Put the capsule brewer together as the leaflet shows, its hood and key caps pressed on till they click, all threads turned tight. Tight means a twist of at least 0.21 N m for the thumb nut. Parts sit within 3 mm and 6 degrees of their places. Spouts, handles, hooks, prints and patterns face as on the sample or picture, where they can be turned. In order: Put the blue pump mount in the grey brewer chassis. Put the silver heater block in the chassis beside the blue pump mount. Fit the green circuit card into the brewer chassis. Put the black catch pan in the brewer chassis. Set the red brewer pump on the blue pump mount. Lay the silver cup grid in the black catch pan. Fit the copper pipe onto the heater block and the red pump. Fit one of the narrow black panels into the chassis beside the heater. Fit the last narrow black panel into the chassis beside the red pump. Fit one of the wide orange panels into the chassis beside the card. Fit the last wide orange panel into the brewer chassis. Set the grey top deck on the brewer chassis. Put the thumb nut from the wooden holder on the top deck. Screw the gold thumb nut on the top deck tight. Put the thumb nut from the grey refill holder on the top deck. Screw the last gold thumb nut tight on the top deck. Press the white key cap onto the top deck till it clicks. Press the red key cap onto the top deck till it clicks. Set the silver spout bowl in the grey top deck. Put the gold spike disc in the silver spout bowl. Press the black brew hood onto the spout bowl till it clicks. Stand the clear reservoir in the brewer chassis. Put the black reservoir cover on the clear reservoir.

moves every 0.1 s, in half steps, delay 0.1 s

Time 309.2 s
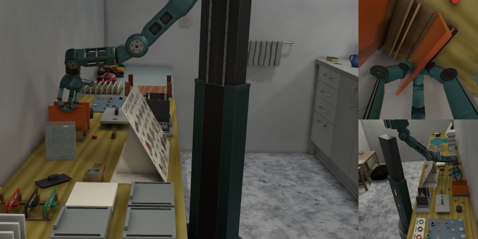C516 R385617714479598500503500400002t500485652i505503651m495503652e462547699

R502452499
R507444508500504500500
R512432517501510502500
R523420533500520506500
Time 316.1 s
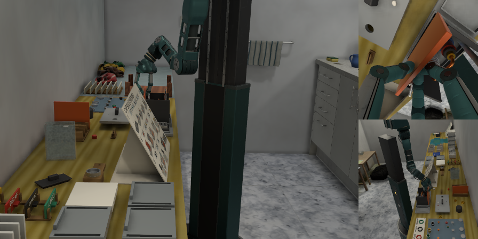C516 R466611768500599484600501505002t500485652i505503651m495503652e512567720

R496504501
R496502499
R497502497
R500502494
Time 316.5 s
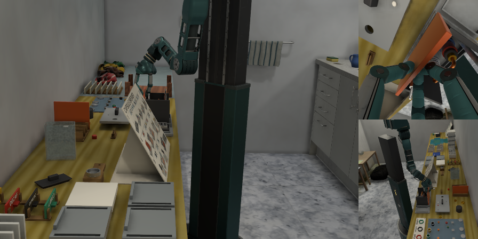C516 R466612768500599484600501505002t500485652i505503651m495503652e512567720

R501502491
R501502491
R501502496498500501500
R501504502496500499500
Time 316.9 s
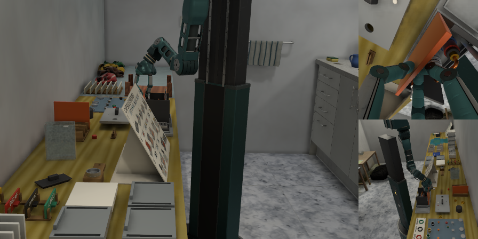C516 R466612767500599484600501505002t500485652i505503651m495503652e512568719

R500504506494500500500
R501504508494500500500
R501504508494500500500
R500504506
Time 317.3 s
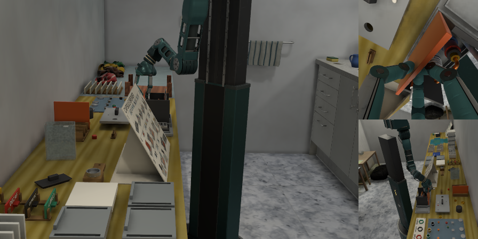C516 R466613768500598480600501505002t500485652i505503651m495503652e511567721

R501504502498500501500
hold
hold
R500498500
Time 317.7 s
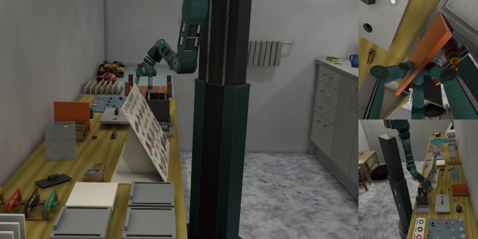C516 R466614768500598478600501505002t500485652i505503651m495503652e511567722

R500500500
R501506502
R501512502
R501514502
R501514502
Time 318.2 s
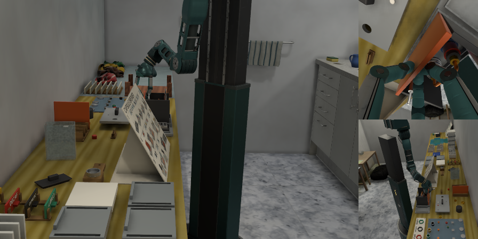C516 R466615769500598478600501505002t500485652i505503651m495503652e511567723

R501510502
hold
hold
Rt500514493i484491489m517490488
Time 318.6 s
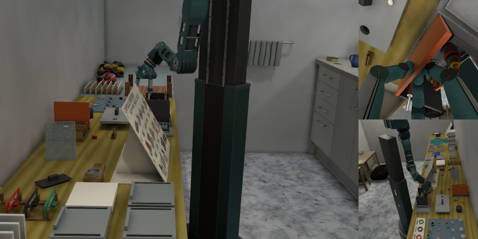C516 R466617769500598478600501505002t500485652i505503651m495503652e511567723

R498502501t500499500i499500500m501500500
Ri501500500m499500500
Rt500499500i501501500m499501500
Rt500499499i501501499m499501499
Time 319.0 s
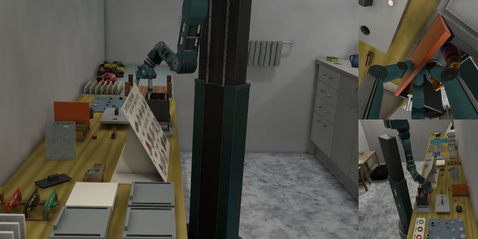C516 R466617769500598478600501505006t500482653i507504652m493504653e511567723

Rt500498499i502501499m498501499
Rt500493500i510506500m489507500
Rt500492500m488507500
Rt500496500m491505501
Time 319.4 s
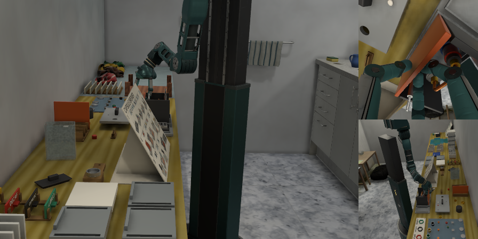C516 R466617769500598478600501505018t500477652i512507652m487507652e511567723

Rt500501500
Rt500504500
R496500499t500504500i501501500
hold
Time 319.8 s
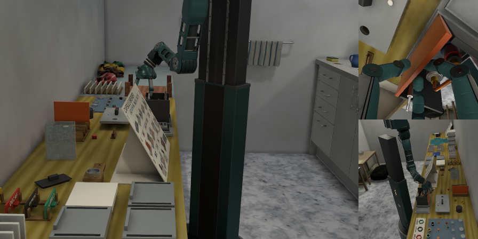C516 R466617769500598478600501505027t500477652i518510652m481511652e511567723

hold
hold
R500476500
R498454501
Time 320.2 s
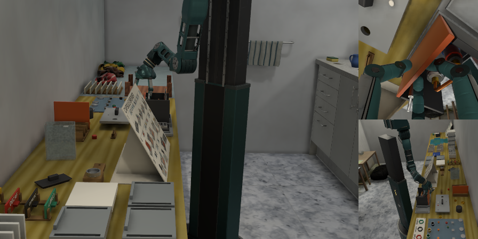C516 R465617769500598478600501505026t500479652i518511652m481511652e511567723

R491450497500498500500
R479458492503494501500
R457464484505492503500
R436468478508488504500
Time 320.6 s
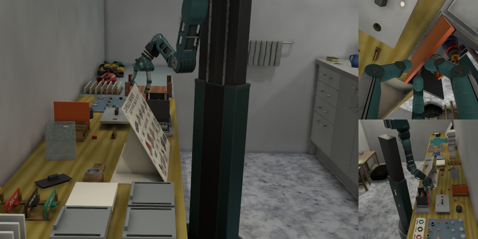C516 R462607768500598480600502508026t500479652i518511652m481511653e509566724

R416474472510484505500
R403480466511482507500
R400488463509482508500
R400492463509482508500t500496500i503502500m498501500
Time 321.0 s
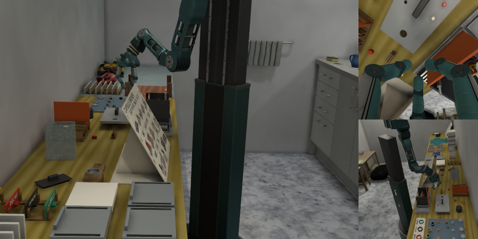C516 R443602762498599487598505520026t500479652i518511652m481511653e503565724

R402492462509482508500m497502500
R402492462509484508500
R402494462507484510500
R401496460506482511500
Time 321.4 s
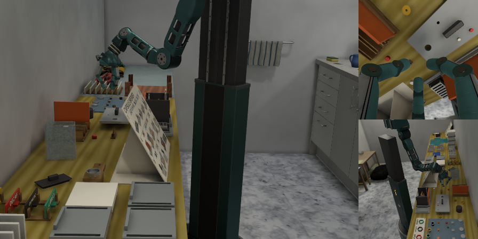C516 R422600754495600493594507533033t500475652i521512652m479512653e493562724

R402496462506482511500
R402498462508484512500
R404502461507484515500
R408508462506486513500
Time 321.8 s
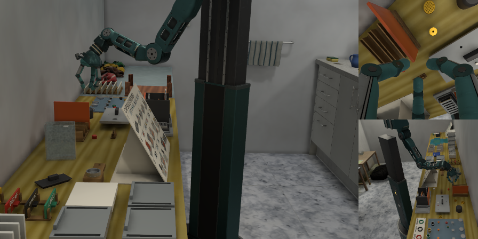C516 R400600746488599497588513545033t500475652i521512652m478513653e481557724

R423518468506488511500
R443526474506492511500
R468530485502496508500
R487528494
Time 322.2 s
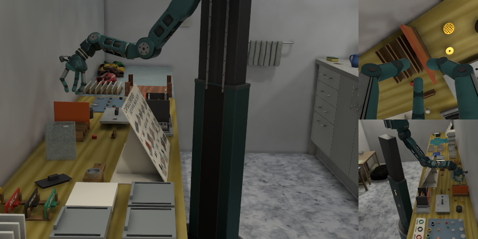C516 R385604739481598499583517552033t500475652i521512652m478513653e472552723

R497516499501498502500
hold
hold
R502518499
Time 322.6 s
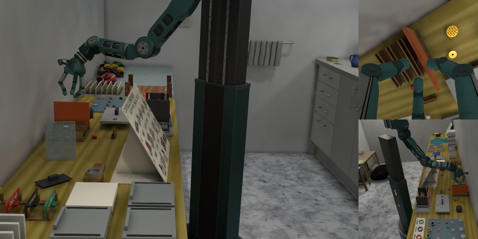C516 R384607739480598500583517553033t500475652i521512652m478513653e471551723

R502534499499500503500
R500538500
R500538500
R500538500
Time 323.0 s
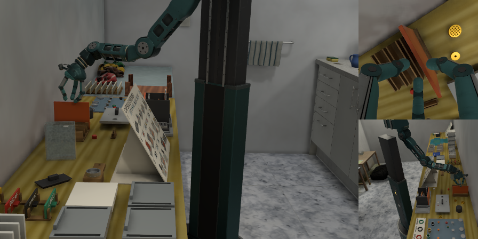C516 R384614739479598499582519553033t500475652i521512652m478513653e471551723

R500536500
R500522500
hold
hold
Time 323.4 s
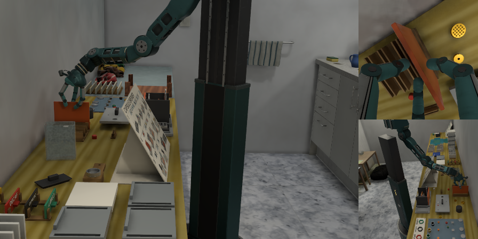C516 R384620739479598499582519553033t500475652i521512652m478513653e469550724

Rt500502500i498499500m503499500
Rt500505500i496498500m504497500
hold
Rt500505500i496498500m505497500
Rt500504500i496498500m505497500
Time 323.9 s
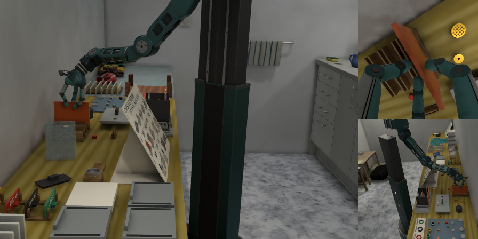C516 R384620739478598499582519553025t500480652i518511652m482510653e470550723

Rt500504500i496498500m505497500
Rt500504500i496498500m505497500
Rt500504500i496498500m505497500
Rt500504500i496498500m505497500
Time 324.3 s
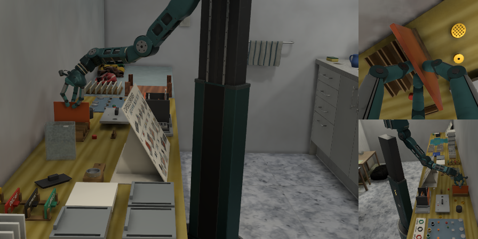C516 R384620739478598499582519553014t500485652i514508652m487507653e470550723

Rt500505500i500500499m505497499
Rt500501500i500500499m506496499
R500500500t500504498i493496497m507496496
Rt500513493i480488489m518490488
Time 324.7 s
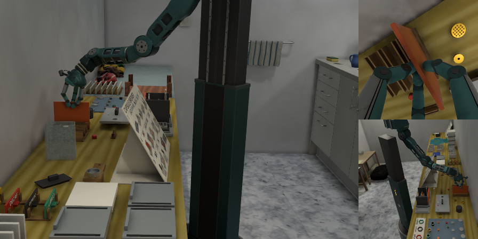C516 R384620739478598499582519553009t500488652i515509653m492505653e470550723

Rt500521487i470482479m527484477
Rt500522485i467481474m530483473
Ri467481474
Rt500519487m528484475
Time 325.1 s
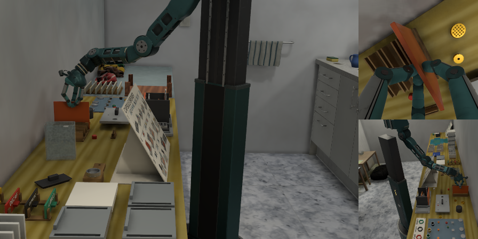C516 R384620739479598499583519553002t500493650i513508652m494503651e469550724

Ri467481474
hold
R500496500
R500480500
R500464500
